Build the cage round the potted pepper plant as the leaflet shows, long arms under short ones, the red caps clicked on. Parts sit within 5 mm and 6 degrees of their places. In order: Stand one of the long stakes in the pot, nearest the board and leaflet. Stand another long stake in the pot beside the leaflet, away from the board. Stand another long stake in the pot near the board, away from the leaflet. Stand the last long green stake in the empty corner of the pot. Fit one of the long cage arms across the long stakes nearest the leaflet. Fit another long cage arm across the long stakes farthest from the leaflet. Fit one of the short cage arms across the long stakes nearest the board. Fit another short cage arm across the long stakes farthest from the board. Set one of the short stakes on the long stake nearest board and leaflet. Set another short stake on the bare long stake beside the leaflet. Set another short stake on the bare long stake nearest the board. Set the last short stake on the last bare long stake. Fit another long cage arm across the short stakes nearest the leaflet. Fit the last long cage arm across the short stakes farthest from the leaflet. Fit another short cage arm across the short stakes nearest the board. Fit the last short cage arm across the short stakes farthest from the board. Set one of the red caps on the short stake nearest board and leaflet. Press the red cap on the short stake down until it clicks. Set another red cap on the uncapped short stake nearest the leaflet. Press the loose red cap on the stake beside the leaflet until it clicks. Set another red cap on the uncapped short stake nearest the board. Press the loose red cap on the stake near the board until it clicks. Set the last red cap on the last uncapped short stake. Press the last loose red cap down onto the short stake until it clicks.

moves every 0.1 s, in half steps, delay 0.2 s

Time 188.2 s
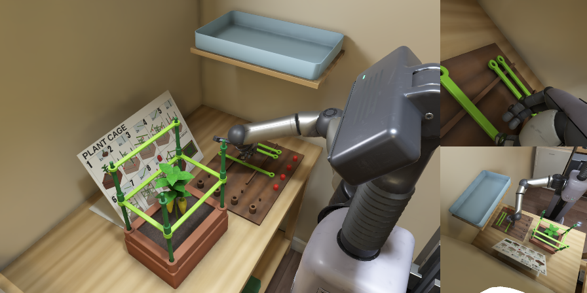C541 R526711480500600500553500585015t513526604i520553605m505553606r492533555e580637435

R502520499
R500532500
R500534500
R499526498
R500516497
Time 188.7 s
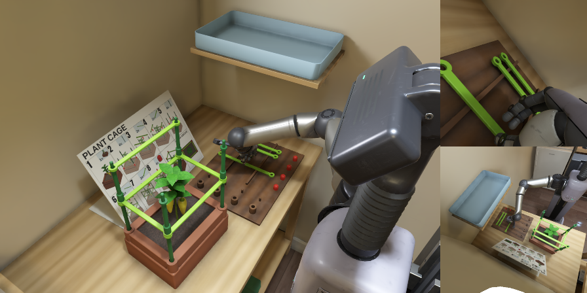C541 R527715480500600499552500585015t513526604i520553605m505553606r492533555e578638435

R500508497
hold
hold
hold
